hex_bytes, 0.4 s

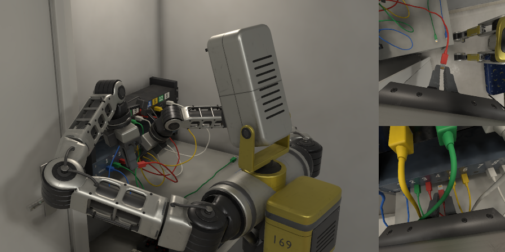R -164 737 1603, -55 77 33, 52 0 85, 13. L -148 605 1273, 20 97 13, 55 0 -83, 10. Base. Camera 832, 0 37 93, 100 0 0

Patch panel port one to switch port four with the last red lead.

8307FB848800800800FFF800800800800800800FEF800800800
